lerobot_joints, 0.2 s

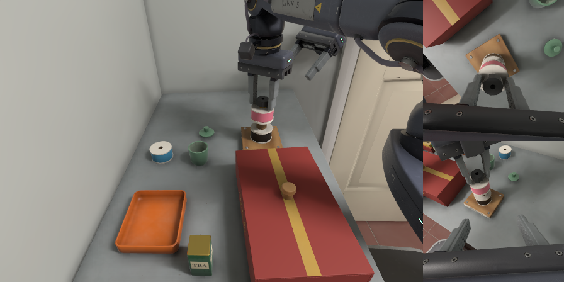R joints 23 -8 -7 126 42 43 79, 392 -275 157, 59 46 -67, 61 -79 0, 78. L joints -28 65 38 52 -46 89 -62, 486 -159 125, -1 0 -100, 84 -54 -1, 40. Torso joints 419. Base. Camera 528 408 415, 13 -80 -58, -99 -11 -6
{"right_j1.pos": 22.5, "right_j2.pos": -7.7, "right_j3.pos": -7.1, "right_j4.pos": 125.6, "right_j5.pos": 41.5, "right_j6.pos": 42.5, "right_j7.pos": 79.4, "right_grip.pos": 71, "left_j1.pos": -28.3, "left_j2.pos": 65.4, "left_j3.pos": 37.6, "left_j4.pos": 51.8, "left_j5.pos": -45.7, "left_j6.pos": 89.4, "left_j7.pos": -62.4, "left_grip.pos": 36, "t1.pos": 419.3, "forward.pos": 0.0, "left.pos": 0.0, "turn_left.pos": 0.0}

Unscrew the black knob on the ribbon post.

{"right_j1.pos": 22.5, "right_j2.pos": -7.7, "right_j3.pos": -7.1, "right_j4.pos": 125.6, "right_j5.pos": 41.5, "right_j6.pos": 42.5, "right_j7.pos": 79.4, "right_grip.pos": 71, "left_j1.pos": -27.3, "left_j2.pos": 66.1, "left_j3.pos": 40.8, "left_j4.pos": 51.9, "left_j5.pos": -48.7, "left_j6.pos": 90.3, "left_j7.pos": -89.4, "left_grip.pos": 36, "t1.pos": 419.3, "forward.pos": -0.1, "left.pos": 0.0, "turn_left.pos": 0.0}
